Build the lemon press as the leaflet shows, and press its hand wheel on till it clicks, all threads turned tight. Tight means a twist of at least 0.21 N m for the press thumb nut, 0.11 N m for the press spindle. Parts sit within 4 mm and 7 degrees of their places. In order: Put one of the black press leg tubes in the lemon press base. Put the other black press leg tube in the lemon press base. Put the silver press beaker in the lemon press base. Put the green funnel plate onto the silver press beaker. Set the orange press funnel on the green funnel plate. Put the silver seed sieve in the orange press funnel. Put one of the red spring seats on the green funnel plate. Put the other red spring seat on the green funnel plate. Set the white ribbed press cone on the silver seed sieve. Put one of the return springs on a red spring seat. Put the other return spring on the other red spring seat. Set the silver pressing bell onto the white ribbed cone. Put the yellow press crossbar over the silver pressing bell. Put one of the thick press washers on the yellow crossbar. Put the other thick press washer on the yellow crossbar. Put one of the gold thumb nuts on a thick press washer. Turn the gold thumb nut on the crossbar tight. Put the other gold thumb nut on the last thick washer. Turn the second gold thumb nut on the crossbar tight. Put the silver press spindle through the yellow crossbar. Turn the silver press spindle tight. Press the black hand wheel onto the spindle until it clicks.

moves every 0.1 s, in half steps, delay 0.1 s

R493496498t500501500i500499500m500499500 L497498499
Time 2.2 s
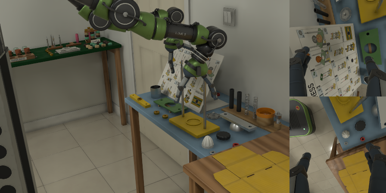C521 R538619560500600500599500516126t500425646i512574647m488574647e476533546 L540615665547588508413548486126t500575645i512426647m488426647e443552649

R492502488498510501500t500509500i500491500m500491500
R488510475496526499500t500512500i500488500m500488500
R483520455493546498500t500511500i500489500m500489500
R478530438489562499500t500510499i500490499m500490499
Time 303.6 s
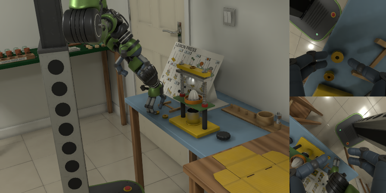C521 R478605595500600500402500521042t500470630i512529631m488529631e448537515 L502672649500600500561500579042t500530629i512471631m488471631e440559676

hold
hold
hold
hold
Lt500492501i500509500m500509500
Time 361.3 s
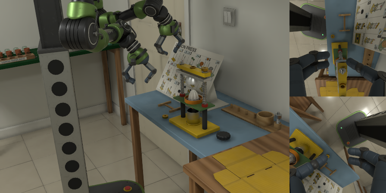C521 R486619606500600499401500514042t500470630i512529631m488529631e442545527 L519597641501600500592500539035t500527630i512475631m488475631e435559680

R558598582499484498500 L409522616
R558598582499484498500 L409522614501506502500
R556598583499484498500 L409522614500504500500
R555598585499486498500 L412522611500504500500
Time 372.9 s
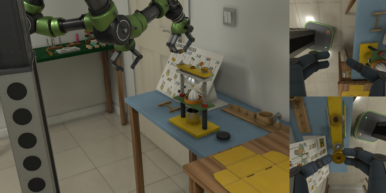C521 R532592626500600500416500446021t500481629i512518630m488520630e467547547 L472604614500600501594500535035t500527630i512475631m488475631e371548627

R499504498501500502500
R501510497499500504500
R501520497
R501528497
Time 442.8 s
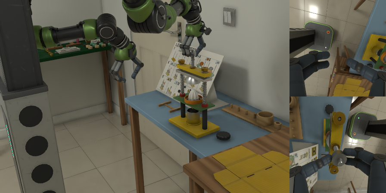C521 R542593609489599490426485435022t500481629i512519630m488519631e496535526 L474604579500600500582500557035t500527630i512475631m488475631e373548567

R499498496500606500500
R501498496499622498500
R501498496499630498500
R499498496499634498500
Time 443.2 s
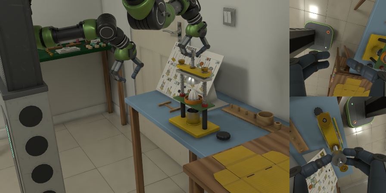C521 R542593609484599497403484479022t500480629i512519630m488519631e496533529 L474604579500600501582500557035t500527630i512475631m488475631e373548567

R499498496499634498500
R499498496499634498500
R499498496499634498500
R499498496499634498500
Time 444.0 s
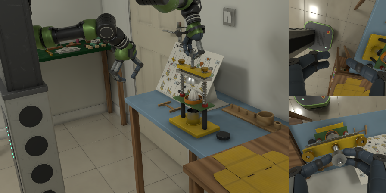C521 R542594609495599514468485593022t500480629i512519630m488519631e503515542 L474604579500600501582500557035t500527630i512475631m488475631e373548567

R499496496500532500500
hold
hold
hold
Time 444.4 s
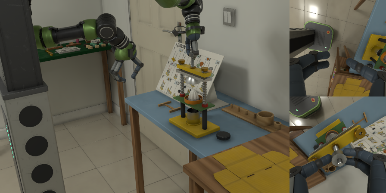C521 R542594609500599515493485599022t500480629i512519630m488519631e505510544 L474604579500600500582500557035t500527630i512475631m488475631e373548567

hold
R499498496500498500500t500504498i500498499m500497499
R499498498500492500500t500501500i500499500m500499500
R499498498503474501500t500499500i500501500m500502500
R499496498504450501500t500497500i500503500m500503500
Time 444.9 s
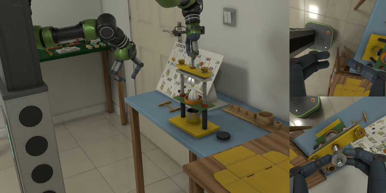C521 R542594609499599515493485599023t500480629i512519630m488519631e505510544 L474604579500600501582500557035t500527630i512475631m488475631e373548567

R499496496507416502500i500504500m500504500
R497496497508388504500i500503500
R497496497506370504500t500499499i500501500
R499496496506362504500
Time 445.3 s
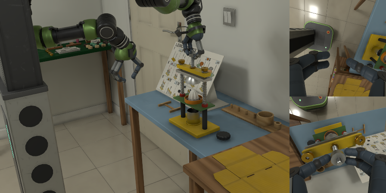C521 R542593610492598517457481588029t500476629i512523630m488522631e502519539 L474604579500600500582500557035t500527630i512475631m488475631e373548567

R499498496503358503500
R500498494502356499500
R500500494501356497500
R501498496501356497500
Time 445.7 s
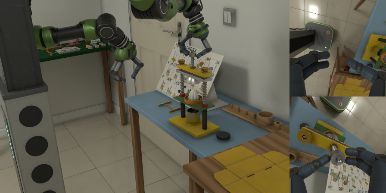C521 R542593610479598507408478533031t500476629i512523630m488523631e499527534 L474604579500600500582500557035t500527630i512475631m488475631e373548567

R501498496499358498500
R501498496499362498500
R501498497502380499500
R501498497502404499500t500501500m500501500
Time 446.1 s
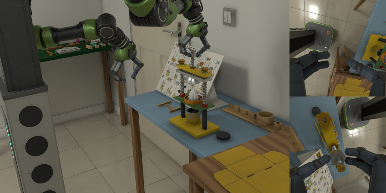C521 R542593609480598490412478458031t500476628i512523630m488523631e498531530 L474604579500600500582500557035t500527630i512475631m488475631e373548567

R501498497502438499500
Rt500500501
hold
hold
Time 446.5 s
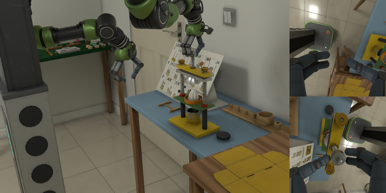C521 R542593609486598484436479426030t500476628i512523630m488524631e499533528 L474604579500600500582500557035t500527630i512475631m488475631e373548567

Ri500501500
hold
Rt500505500i500496500m500494499
R499498496500504500500
R499498496500506500500t500505500
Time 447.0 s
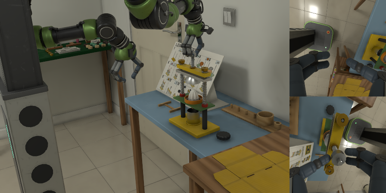C521 R542593609487598484438479424027t500478630i512522630m488522631e499533528 L474604579500600500582500557035t500527630i512475631m488475631e373548567

R499498496500506500500t500499500i500495500m500500501
R499500496500518500500t500502499i500499500m500499500
R499500496500536500500t500506497i500498499m500496498
R499500496500568500500t500509496i500496498m500494497
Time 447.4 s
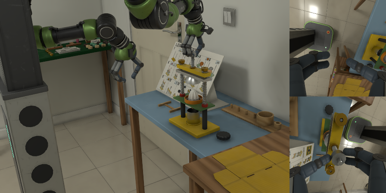C521 R542593609486598484434479428025t500478630i512519631m488520631e499533528 L474604579500600501582500557035t500527630i512475631m488475631e373548567

R499500496500602500500t500507497i500497499m500495498
R497498497500630500500t500507497i500497499m500495498
R497498497499644498500t500507496i500496498
R497498497499650498500t500508496m500494497
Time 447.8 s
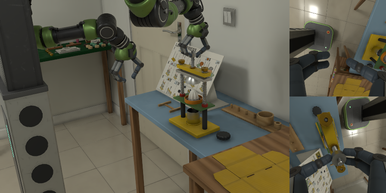C521 R542593609478597494406478473023t500479629i512519630m488519630e498531530 L474604579500600500582500557035t500527630i512475631m488475631e373548567

R497498497499652498500
R499498496499652498500
R499498498499652498500
R499498498497652499500
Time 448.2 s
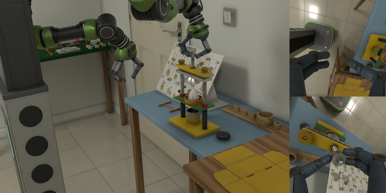C521 R542594609481598512417478552023t500480629i512519630m488519630e499527534 L474604579500600501582500557035t500527630i512475631m488475631e373548567

R499498498498654501500
R499498498498652501500
R499498498498652501500
R499498498498652501500
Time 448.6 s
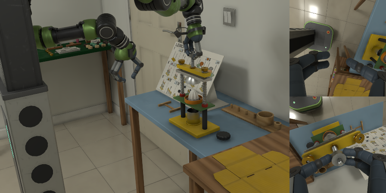C521 R542594609494598521473478594022t500480629i512519630m488519630e502520538 L474604579500600501582500557035t500527630i512475631m488475631e373548567

R499498498500652500500
R499498498501652502500
R499498498501652502500
R499498498501654502500
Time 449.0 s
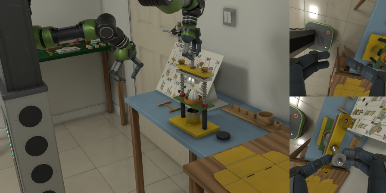C521 R542594609514598517560478577022t500480629i512518630m488519630e505517539 L474604579500600501582500557035t500527630i512475631m488475631e373548567

R499498498501654502500
R501498497503654501500
R501498497503654501500
R501498497503654501500
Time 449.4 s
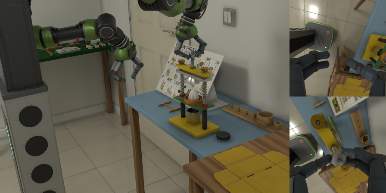C521 R543594609522597502596478517022t500480629i512518630m488519630e505520536 L474604579500600500582500557035t500527630i512475631m488475631e373548567

R501498497503652501500
R501498497504652501500
R501498497504652501500
R501498496504654499500
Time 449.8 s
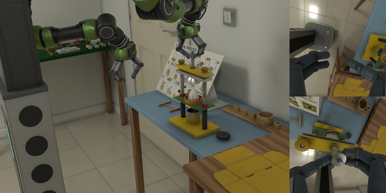C521 R542594609517597485577477440022t500480629i512518630m488519630e504527532 L474604579500600500582500557035t500527630i512475631m488475631e373548567

R501498496504654499500
R501498496504640499500
R499498498504616499500
R499498498504582499500
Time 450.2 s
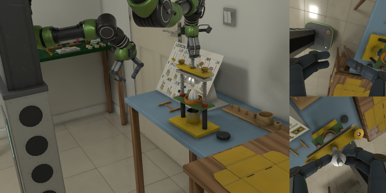C521 R542595609499597478499478403023t500479629i512518630m488519630e501531528 L474604579500600500582500557035t500527630i512475631m488475631e373548568

hold
hold
hold
hold
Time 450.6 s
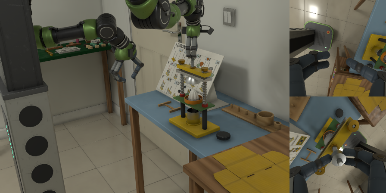C521 R542595609493598480472479406022t500479629i512518630m488519630e500533527 L474604579500600501582500557035t500527630i512475631m488475631e373548567

hold
Rt500506498m500496498
R499496496500494500500t500502499i500499499m500498499
R499496496500474500500t500499500i500501500m500501500
R499498496500450500500t500498500i500502500m500502500
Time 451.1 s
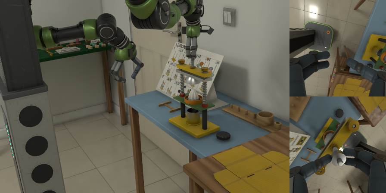C521 R542595609494598480473479406023t500479629i512519630m488519630e499533527 L474604579500600500582500557035t500527630i512475631m488475631e373548567

R499498496500414500500t500497500i500503500m500503500
R499498496500382500500
R499498496500360500500
R499498498502352499500
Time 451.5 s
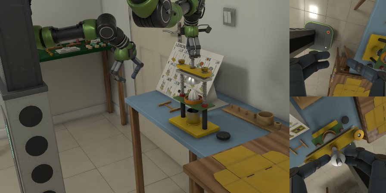C521 R542595608504598478520478404030t500475629i512522630m488522630e501532528 L474604579500600501582500557035t500527630i512475631m488475631e373548567

R499498498503348501500
R500498500503348501500t500501499
R497498499501348502500
R497496499501348502500
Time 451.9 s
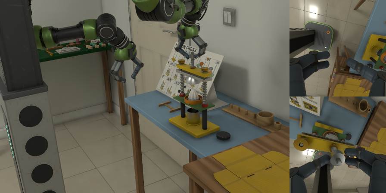C521 R543595609519597489584478450030t500475629i512522630m488522630e504527531 L474604579500600501582500557035t500527630i512475631m488475631e373548567

R497496497499348503500
R497496497499348503500
R497498497499348503500t500501500
R497498497501348502500
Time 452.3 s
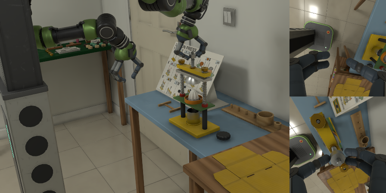C521 R543595609521598506593478530030t500476628i512522630m488522630e506520536 L474604579500600501582500557035t500527630i512475631m488475631e373548567

R497498497501348502500
R497498497500348500500
R497496497498348501500
R497496497497348499500
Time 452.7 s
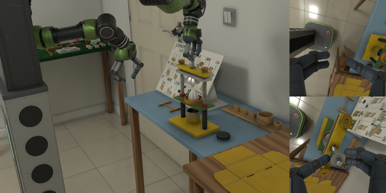C521 R543595610509598520540478589030t500476629i512522630m488522630e505516539 L474604579500600501582500557035t500527630i512475631m488475631e373548567

R499496496497348499500
R498498494497346499500
R498498494498346501500
R498498494500346500500
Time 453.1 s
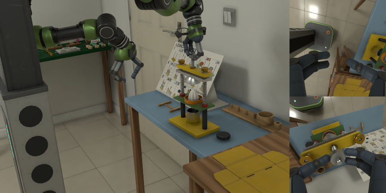C521 R542594610491598520460478589030t500476629i512522630m488522630e503519539 L474604579500600500582500557035t500527630i512475631m488475631e373548567

R498498494499348498500
R498500494499348498500
R498498494499348498500
R499498496499348498500
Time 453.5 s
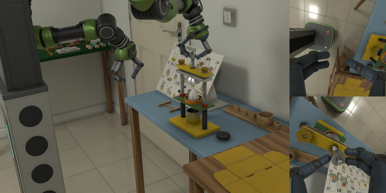C521 R542595610480598509410478539029t500476629i512522630m488522630e499526534 L474604579500600500582500557035t500527630i512475631m488475631e373548567

R501498496502348499500
R501498496502352499500
R501498496502372499500
R501498497501400497500
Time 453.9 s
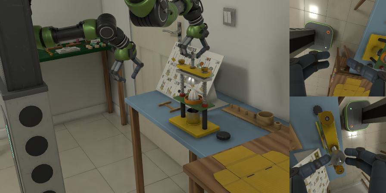C521 R542594609481597489416477451029t500476629i512522630m488522630e498531530 L474604579500600500582500557035t500527630i512475631m488475631e373548567

R501498497501438497500
R501498497502468499500
hold
Rt500499500i500501500m500501500
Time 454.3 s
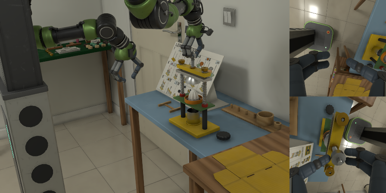C521 R542594609486598483438478424029t500476629i512522630m488522630e499532528 L474604579500600500582500557035t500527630i512475631m488475631e373548567

Rt500499501i500501501
hold
R499498496500502500500t500504501i500496501m500495501
R499498496500504500500i500495500m500495500
R499498496500506500500t500505500i500495500m500495500
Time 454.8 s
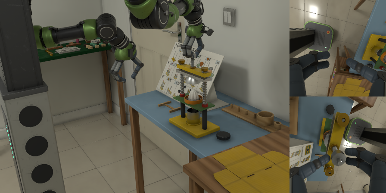C521 R542594609486598483439478424030t500476629i512522631m488523630e499533528 L474604579500600501582500557035t500527630i512475631m488475631e373548567

R499498496500506500500t500500499i500495500m500499500
R499500496500518500500t500503498i500499499m500498499
R499500496500538500500t500506497i500497498m500496498
R499500496500568500500t500510495i500495497m500493497
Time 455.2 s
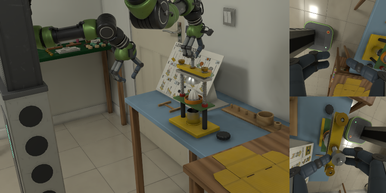C521 R542594609486598484437478426025t500478630i512519631m488520631e499533528 L474604579500600500582500557035t500527630i512475631m488475631e373548567

R499500496500602500500
R499498496499628498500i500494498
R499498496499644498500
R499498496499650498500
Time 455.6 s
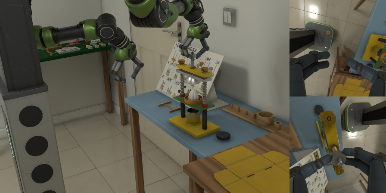C521 R542595609480597490413478456023t500479629i512518630m488519630e498531530 L474604579500600500582500557035t500527630i512475631m488475631e373548567

R499498496499652498500
R499498496499652498500
R499498498499652498500
R499498498499652498500
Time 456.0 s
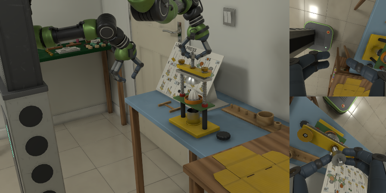C521 R542595609480598510412478543022t500479629i512518630m488519630e499527534 L474604579500600501582500557035t500527630i512475631m488475631e373548567

R499498498497652499500
R499498498498652501500
R499498498498652501500
R499498498500652500500
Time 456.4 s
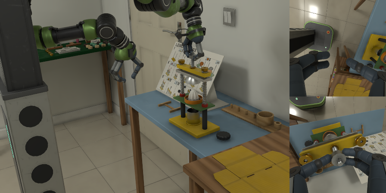C521 R542595609492598520464478591022t500479629i512518630m488519630e502519539 L474604579500600501582500557035t500527630i512475631m488475631e373548567

R499498498500652500500
R499498498501652502500
R501498497501652502500
R501498497501652502500
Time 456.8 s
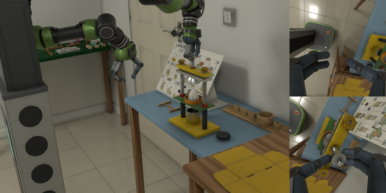C521 R542595609513598518552478583022t500479629i512518630m488518630e505516540 L474604579500600501582500557035t500527630i512475631m488475631e373548567

R501498497503652501500
R501498497503654501500
R501498497503654501500
R501498497503654501500
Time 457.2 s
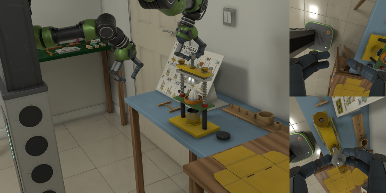C521 R543596609522598505594478527022t500479629i512518630m488518630e506520537 L474604579500600500582500557035t500527630i512475631m488475631e373548567

R501498497504654501500
R501498497504654501500
R501498496504654501500
R501498497504652499500
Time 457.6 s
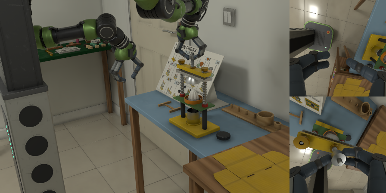C521 R543596609518597487582477448022t500479629i512518630m488518630e504526532 L474604579500600500582500557035t500527630i512475631m488475631e373548567

R501498496504652499500
R499500498503640497500
R499498498503616497500
R499498498503582497500t500508497i500495497
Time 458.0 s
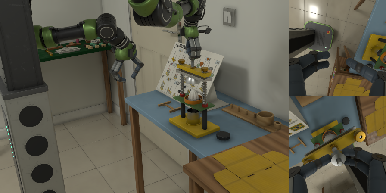C521 R542596609503597477516477404022t500479629i512518630m488518630e501531528 L474604579500600500582500557035t500527630i512475631m488475631e373548568

R499498498504546499500
hold
hold
R501498497501502497500
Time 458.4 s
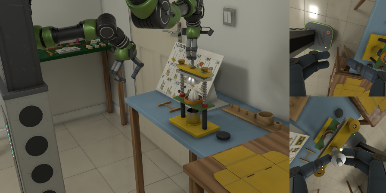C521 R542596609493598479473478406022t500479629i512518630m488518630e500532528 L474604579500600500582500557035t500527630i512475631m488475631e373548567

hold
hold
R499498496500498500500t500506498i500496498m500496498
R499498496500492500500t500502499i500499499m500498499
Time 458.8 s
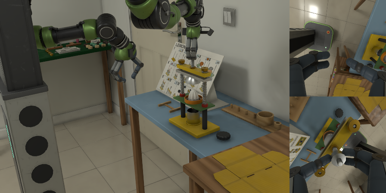C521 R542596609494598480471479407022t500479629i512518630m488518630e499533528 L474604579500600500582500557035t500527630i512475631m488475631e373548567

R499498496500474500500t500499500i500501500m500501500
R499498496500450500500t500498500i500502500m500502500
R499498496500414500500t500497500i500503500m500503500
R499498496500382500500
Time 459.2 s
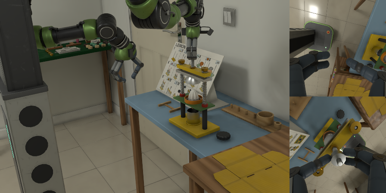C521 R542596609495598479478478405025t500478629i512519630m488519631e500532528 L474604579500600500582500557035t500527630i512475631m488475631e373548567

R499498498500360500500
R499498498503352501500
R500498500503348501500
R500496500503348501500
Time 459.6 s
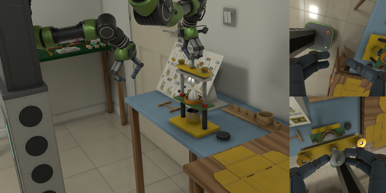C521 R542596608511597480548477415030t500475629i512521630m488521631e502530529 L474604579500600501582500557035t500527630i512475631m488475631e373548567

R497498499501348502500t500500499
R497496499501348502500
R497498499499348503500
R497498497499348503500
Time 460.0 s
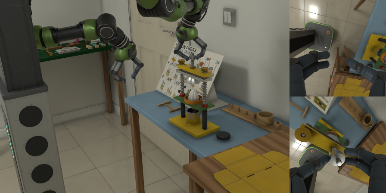C521 R543596609522597495595478479030t500475629i512522630m488522631e505524534 L474604579500600501582500557035t500527630i512475631m488475631e373548567

R497496497499348503500
R497496497499348503500
R497496497501348502500
R496498495500348500500t500501501
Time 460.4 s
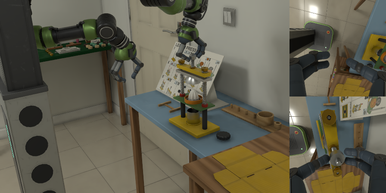C521 R543596609518598512579478557030t500474628i512522630m488522631e506516539 L474604579500600501582500557035t500527630i512475631m488475631e373548567

R496498495498348501500
R496498495498348501500
R496496495498346501500
R496498495498346501500
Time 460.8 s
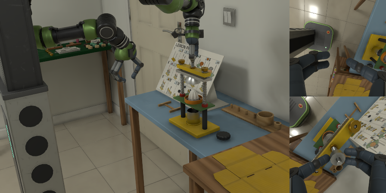C521 R543596610502598522510478597030t500475629i512522630m488522631e505516540 L474604579500600501582500557035t500527630i512475631m488475631e373548567

R498498494499346498500
R498498494499348498500
R498498494499348498500i500501500m500502500
R498498494499348498500i500502500
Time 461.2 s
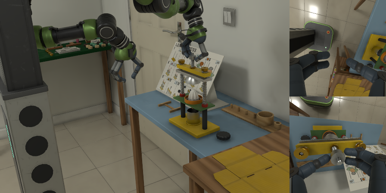C521 R542596610487598518442478578030t500475629i512522630m488522631e501523537 L474604579500600500582500557035t500527630i512475631m488475631e373548567

R500498494499348498500
R501498496501348497500
R501498496501348497500
R501498497502352499500
